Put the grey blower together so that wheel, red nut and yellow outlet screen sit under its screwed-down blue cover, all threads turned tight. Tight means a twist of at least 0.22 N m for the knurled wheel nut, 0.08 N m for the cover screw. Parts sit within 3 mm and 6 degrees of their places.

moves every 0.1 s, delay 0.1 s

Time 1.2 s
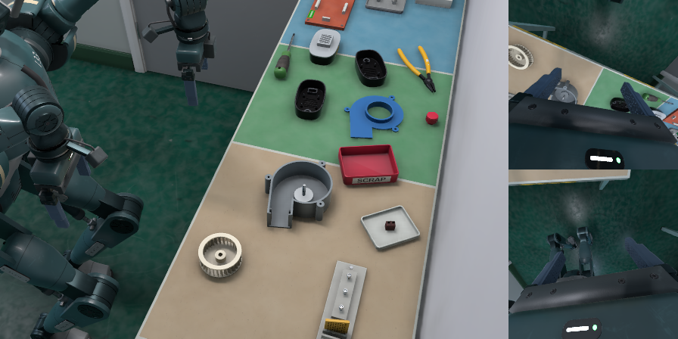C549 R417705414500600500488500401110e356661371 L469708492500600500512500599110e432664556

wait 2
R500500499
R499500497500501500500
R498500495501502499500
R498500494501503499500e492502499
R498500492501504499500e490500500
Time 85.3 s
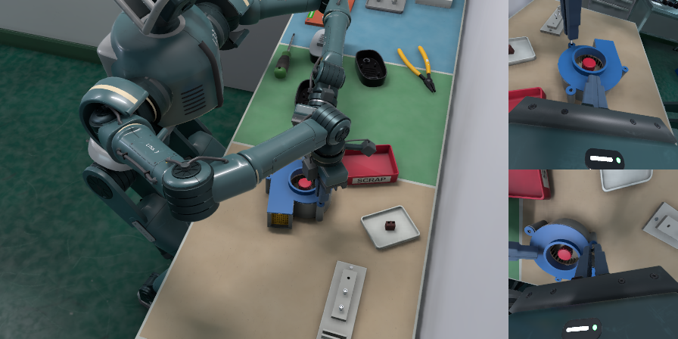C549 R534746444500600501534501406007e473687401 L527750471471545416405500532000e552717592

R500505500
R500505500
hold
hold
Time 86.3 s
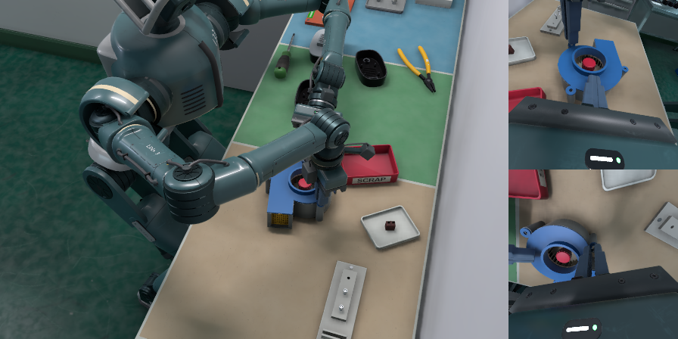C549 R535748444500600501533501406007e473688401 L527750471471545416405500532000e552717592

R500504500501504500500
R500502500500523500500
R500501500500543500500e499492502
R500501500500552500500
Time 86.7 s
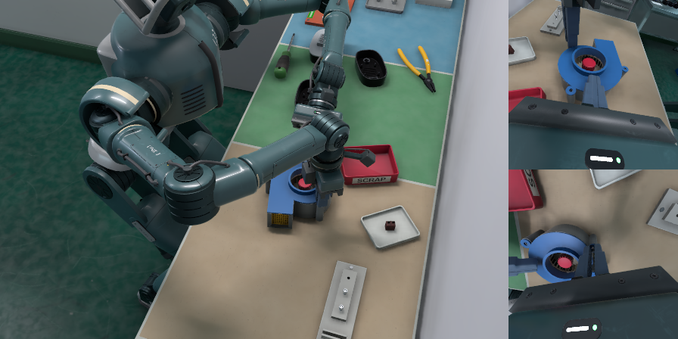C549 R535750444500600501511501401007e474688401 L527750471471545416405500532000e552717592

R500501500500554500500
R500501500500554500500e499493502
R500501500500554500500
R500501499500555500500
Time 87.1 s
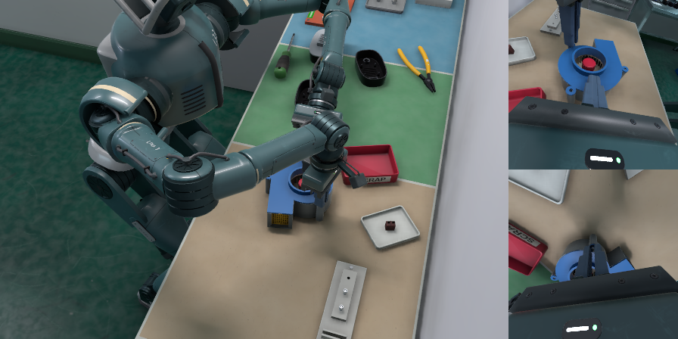C549 R535750444500600501436501423007e473685402 L527750471471545416405500532000e552717592

R500501499500555500500e499491503
R500501499500555500500
R500501499500554500500
R500501499500555500500e499490504
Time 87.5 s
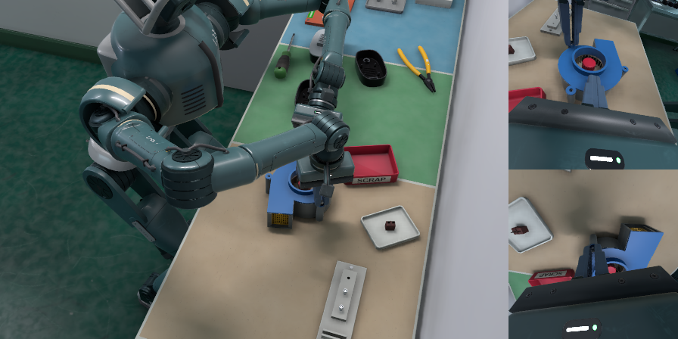C549 R535750444500600502400500505007e473681404 L528750471471545416405500532000e552717592

R500501499500554500500
R500501499500554500500
R500501498499555500500e500489506
R500501498499554500500
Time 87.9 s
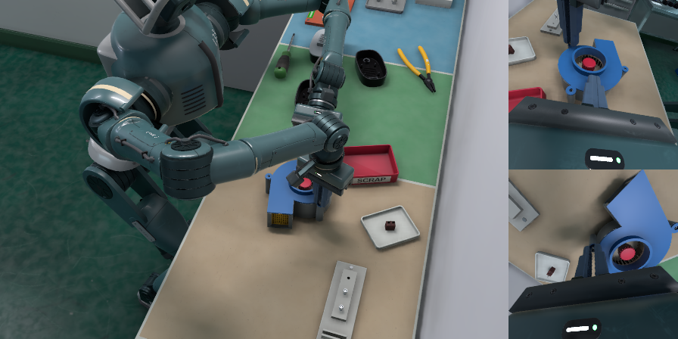C549 R535750444500600502436499577007e473676406 L527750471471545416405500532000e552717592

R500500498500554500500
R500500498500554500500e500487508
R500500498499555501500
R500500498499555501500
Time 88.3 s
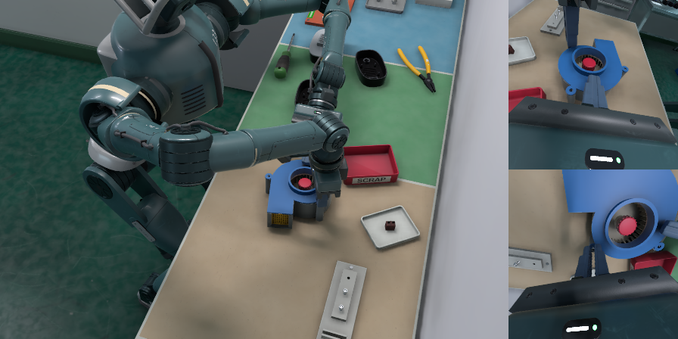C549 R535750444500600502512498599007e473671409 L528750471471545416405500532000e552717592

R500500498500554500500e499495503
R500500498499554500500
R500500498499554500500e500500500
R500500498500555500500
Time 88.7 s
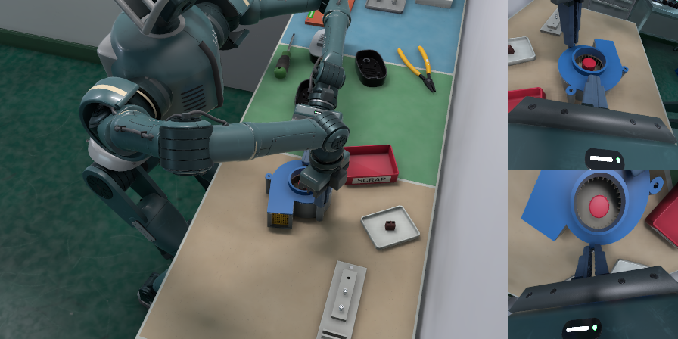C549 R535750444501600502581499559007e473669410 L528750471471545416405500532000e552717592

R500500498500554500500e500501499
R500500498499554501500
R500500498500555501500
R500500498499555500500
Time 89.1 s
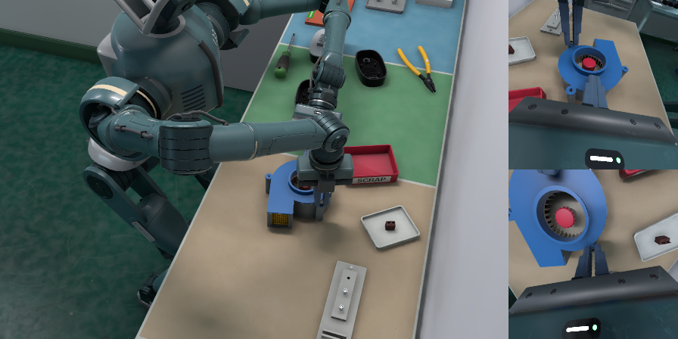C549 R535750445500600502598500482007e473668412 L528750471471545416405500532000e552717592

R500500498499550500500
R500500497500532500500
hold
hold
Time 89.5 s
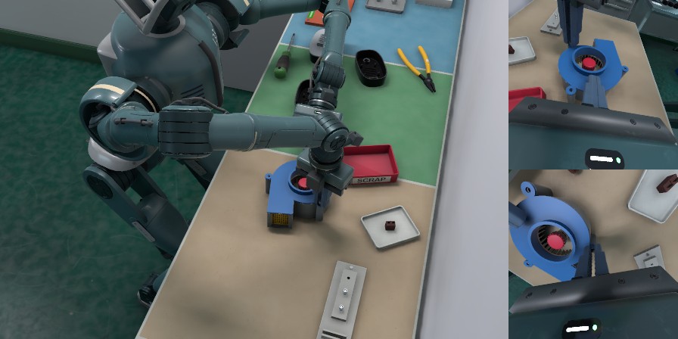C549 R535750445501600502578501438007e473665414 L528750471471545416405500532000e552717592

hold
R500500499499499501510
R500500500499494501507
R501501501500475500500
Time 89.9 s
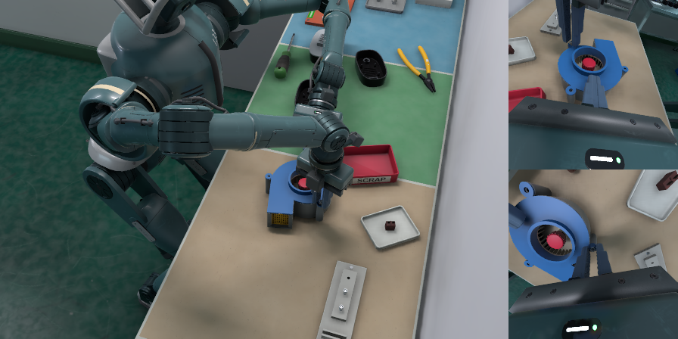C549 R534750444500600501580501440017e473665414 L527750471471545416405500532000e552717592

R501500501500456500500
R500500500500447500500
R500499500500446500500
R500499500500446500500
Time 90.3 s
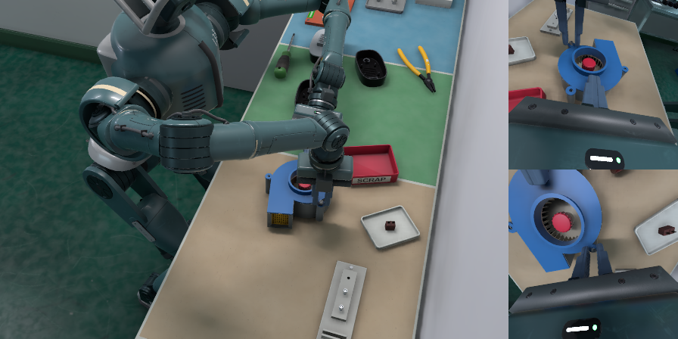C549 R534750445500600501600500498014e473669411 L527750471471545416405500532000e552717592

R501500500500446500500
R501501500500446500500
R500500500500446500500
R500500500500446500500e500509495
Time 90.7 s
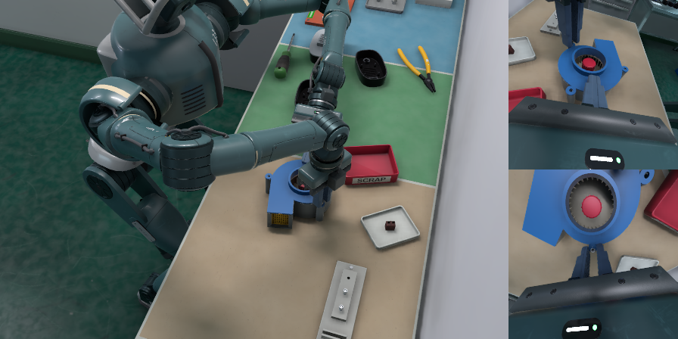C549 R534749445500600501562499578014e473676406 L528750471471545416405500532000e552717592

R500501500500446500500
R501501500500446500500
R501501500500446500500
R500500499500446500500e500507497
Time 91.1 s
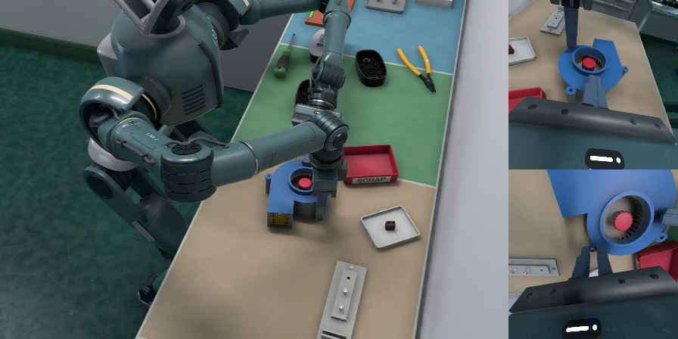C549 R535750445501600501486499599014e473680404 L527750471471545416405500532000e552717592

R500500499500446501500
R500500500500446501500
R501501500500446500500
R500500500500446500500
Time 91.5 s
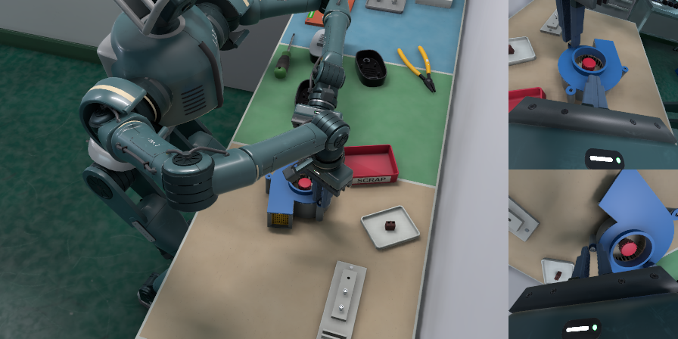C549 R534749444500600501425499566014e473683403 L528750471471545416405500532000e552717592

R500500500501447500500e500505498
R500500500500446500500
R501500500500445500500
R500501500500446500500
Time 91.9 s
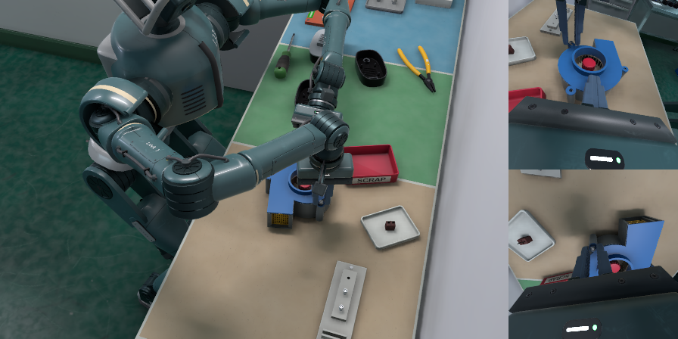C549 R534749444500600501400501490014e473686402 L527750471471545416405500532000e552717592

R500501499500447500500
R500501500500446500500e501505499
R501500500500446500500
R501500500500446500500
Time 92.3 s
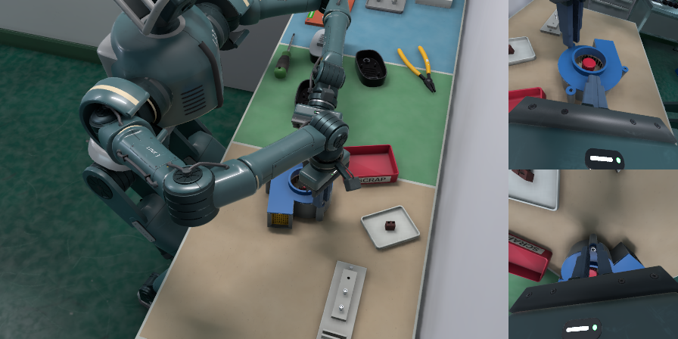C549 R534749444501600501438501421014e473689401 L528750471471545416405500532000e552717592

R500501500500446501500
R500501500500446500500e502505500
R500501500500450500486
R500501499500469500500
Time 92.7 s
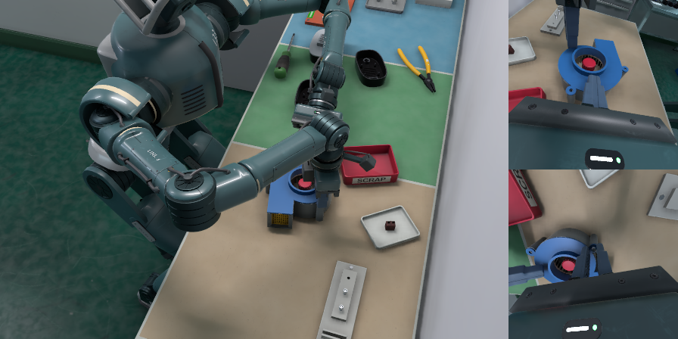C549 R535749444500600501514501401014e474692400 L528750471471545416405500532000e552717592

R501500499500494500500
R500500501500521500500
R500501501500542500500e500493502
R500501501500550500500
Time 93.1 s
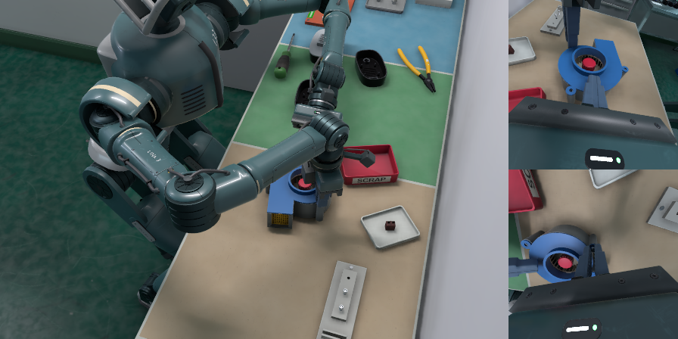C549 R534750444500600501509501400007e474692400 L528750471471545416405500532000e552717592

R500501501500552500500
R500501501500552500500
R500501500500552500500e500493502
R500501500500551500500
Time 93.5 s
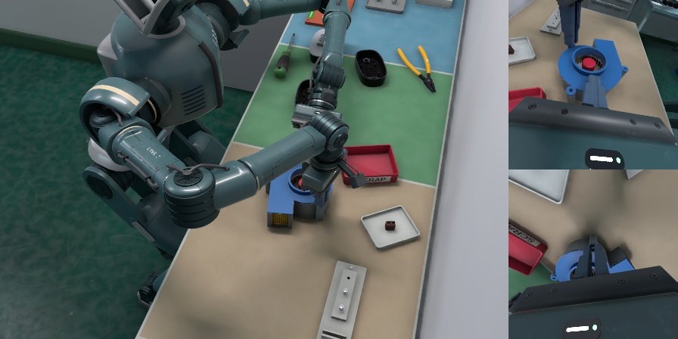C549 R534750444500600501429501430007e473689401 L527750471471545416405500532000e552717592

R500501500500551500500
R500501500500552500500
R500501500500552500500e500492503
R500501500500551500500
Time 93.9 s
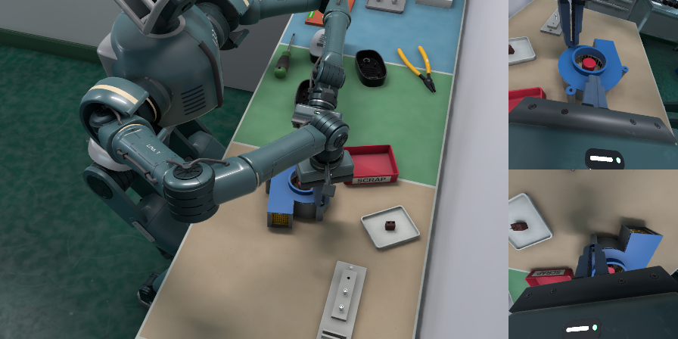C549 R535750444501600501400501499007e473686402 L528750471471545416405500532000e552717592

R500501500500552500500
R500501500501552500500e500492503
R500501500501552500500
R500501500500551500500
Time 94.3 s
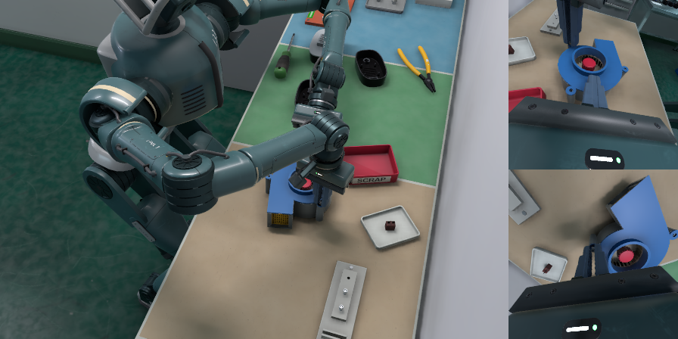C549 R535750444501600501428500570007e473683403 L527750471471545416405500532000e552717592

R500501500500552500500
R500501500500552500500e500491504
R500501501500552500500
R500501501500552500500
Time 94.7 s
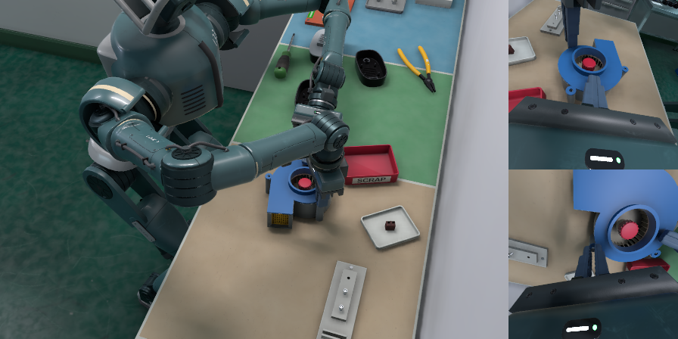C549 R535750444501600501498499600007e473679404 L528750471471545416405500532000e552717592

R500501501500552500500e500490505
R500501501500552500500
R500501501500551500500
R500501501500551500500e500489507
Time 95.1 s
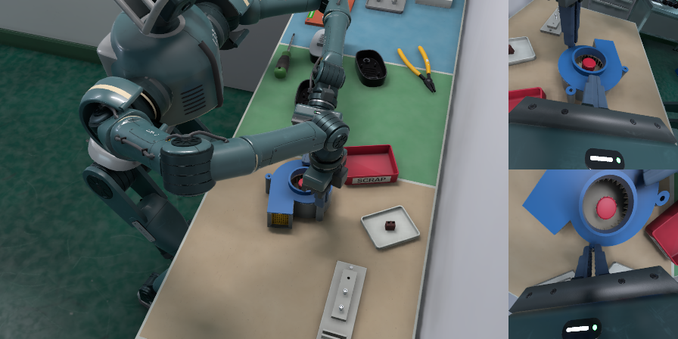C549 R535750444500600501569499572007e473675406 L527750471471545416405500532000e552716592

R500501501500551500500
R500501501501552500500
R500501501501552500500
R500501501500551500500e500487510
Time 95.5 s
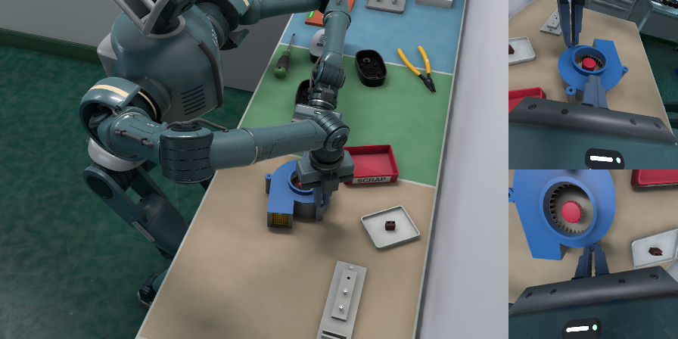C549 R535750444500600501600500503007e473671409 L527750471471545416405500532000e552717592

R500501501500551500500
R500501501500552500500
R500500500500549500500
R500500500500530500500
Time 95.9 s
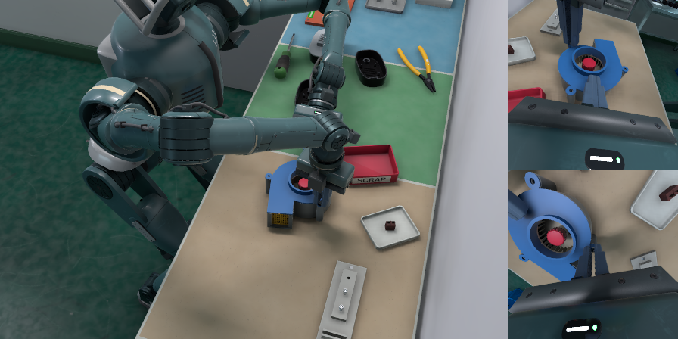C549 R535750445500600501575501434007e473665414 L527750471471545416405500532000e552717592

hold
hold
R500500500500500500500
R500500500500500500510
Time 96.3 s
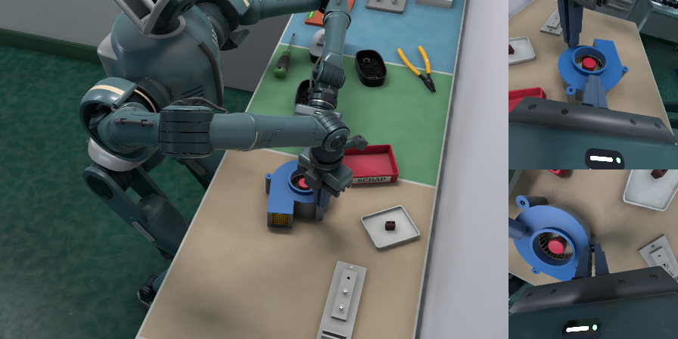C549 R535750445500600501568501427007e473665415 L528750471471545416405500532000e552717592

R500500500500499500507
R501500500500494500500
R501501500500475500500
R501501500500456500500
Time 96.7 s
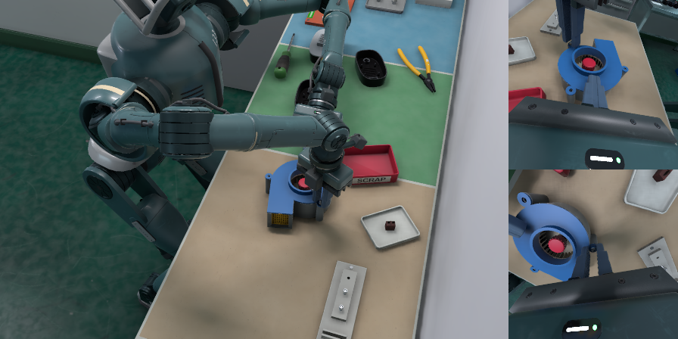C549 R535750445500600501579501439014e473666413 L527750471471545416405500532000e552717592

R500500500500447500500
R500500500500444500500
R500500499500444500500e500510492
R500500499500445500500
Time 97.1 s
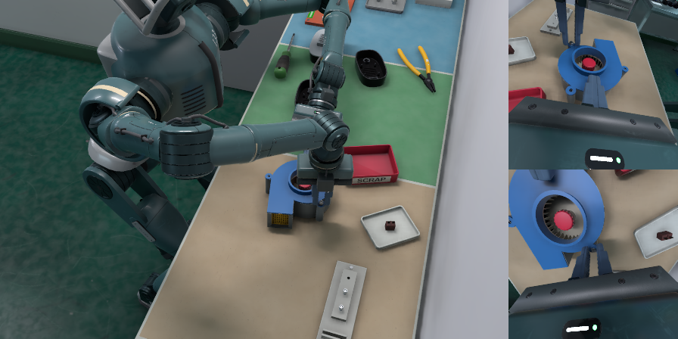C549 R534750445500600501599500517014e473671409 L527750471471546416405500532000e552717592

R500500500500445500500
R501501500500445500500
R501501500500444500500
R501500500500445500500
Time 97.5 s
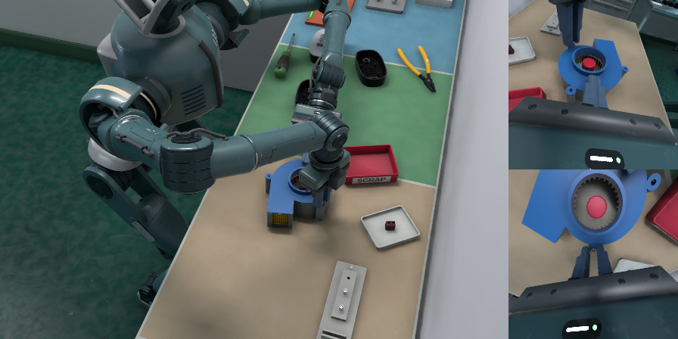C549 R535750444500600501555499584014e473677406 L528750471471545416405500532000e552717592

R500500500500444500500e500508496
R500501500500444500500
R500500500500445501500
R501500500500445500500
